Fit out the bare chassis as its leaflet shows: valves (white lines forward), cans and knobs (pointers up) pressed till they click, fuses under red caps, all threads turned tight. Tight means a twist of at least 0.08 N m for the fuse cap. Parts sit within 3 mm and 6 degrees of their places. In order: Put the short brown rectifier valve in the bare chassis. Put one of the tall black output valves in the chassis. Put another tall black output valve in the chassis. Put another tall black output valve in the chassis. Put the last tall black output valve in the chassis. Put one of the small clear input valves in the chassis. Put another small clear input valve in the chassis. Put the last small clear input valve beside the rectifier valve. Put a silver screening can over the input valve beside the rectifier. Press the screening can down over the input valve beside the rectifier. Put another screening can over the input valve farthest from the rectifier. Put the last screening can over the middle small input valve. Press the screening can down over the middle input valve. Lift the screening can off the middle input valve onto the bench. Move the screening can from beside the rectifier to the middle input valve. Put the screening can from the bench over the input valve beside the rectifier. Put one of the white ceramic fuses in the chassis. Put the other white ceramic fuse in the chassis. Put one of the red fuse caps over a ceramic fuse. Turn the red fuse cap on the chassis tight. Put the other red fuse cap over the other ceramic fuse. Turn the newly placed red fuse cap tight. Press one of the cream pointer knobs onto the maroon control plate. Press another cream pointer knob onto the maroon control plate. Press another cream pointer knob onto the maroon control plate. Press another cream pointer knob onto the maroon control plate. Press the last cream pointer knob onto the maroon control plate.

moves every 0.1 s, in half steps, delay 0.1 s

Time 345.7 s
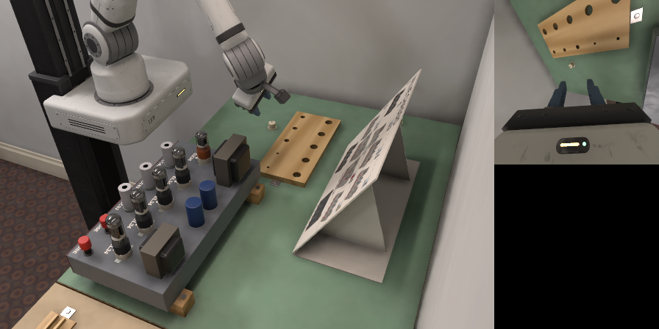C539 R505656507512583555450553431040e449538510

R604528535484464486500
R604530535484462486500
R602528536484462486500
R600524537482462485500
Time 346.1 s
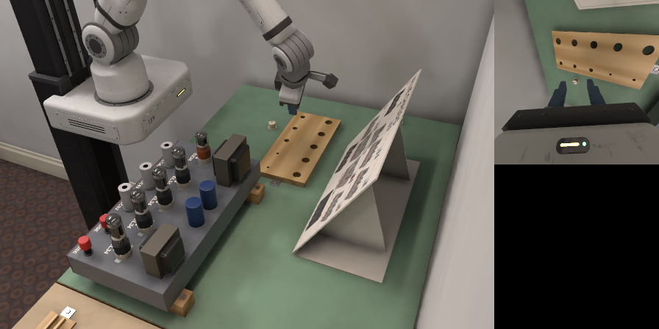C539 R527662515505588547477547415040e463546514

R601522539482460485500
R602520541482460485500
R603520538483460484500
R601520539483460484500
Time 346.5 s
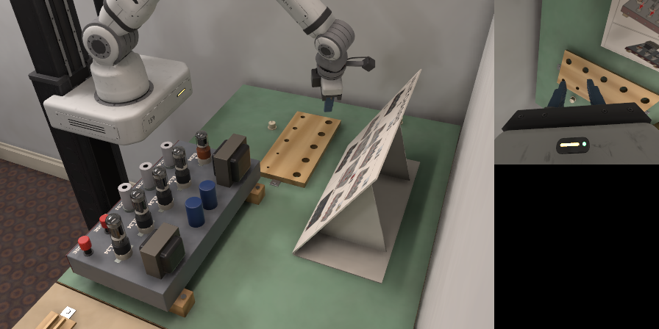C539 R548666523502593536509536407040e476555521

R601520539482462485500
R604522540482464485500
R603524538482466485500
R601530534482468485500
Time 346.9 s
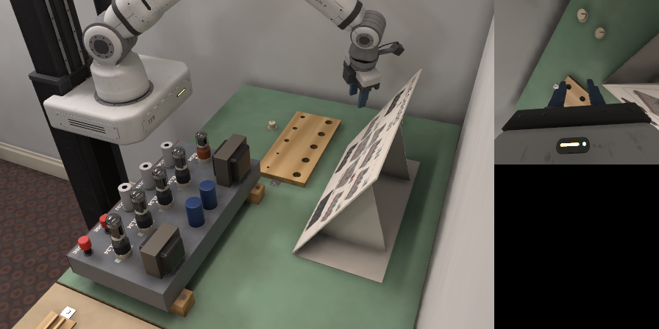C539 R570670532503597524537522410040e488569529

R601534532484470486500
R599544531484474486500
R594552527483476487500
R577552523487480489500
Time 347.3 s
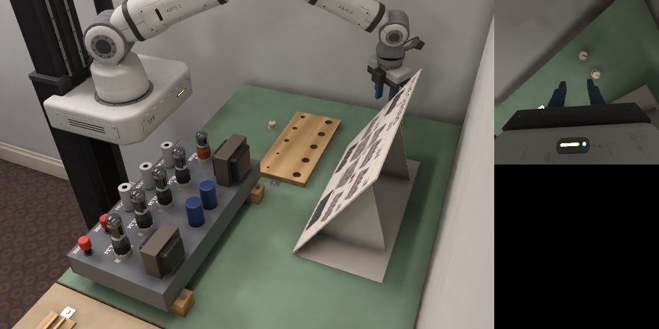C539 R591679539508599514556507418040e499590536

R559548516490486492500
R535538507494492494500
R514526503
R504510500499500498500
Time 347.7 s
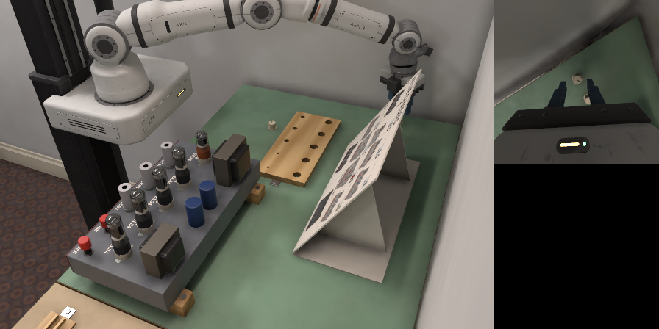C539 R599687541511599509562501422040e503606538

R501502497
R499500498
hold
hold
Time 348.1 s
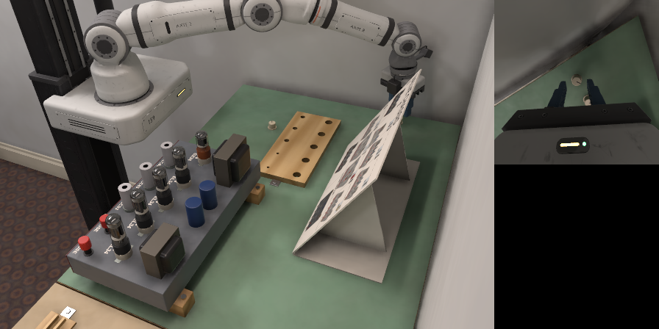C539 R599687541511599509562500422040e503606538

hold
hold
R500506500500506500500
R501516502500512500500
R501530502500514500500
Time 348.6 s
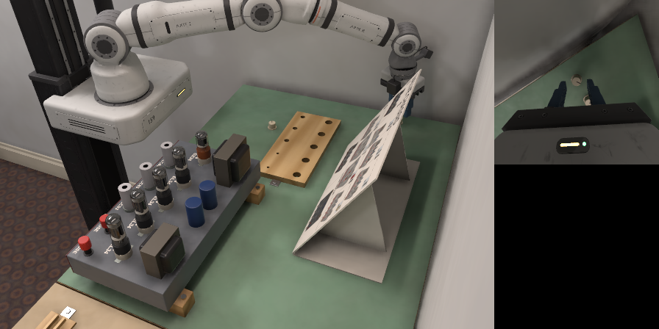C539 R599689541511599509559500419040e503607538

R501534502500512500500
R501530502
R501518502
R500508500
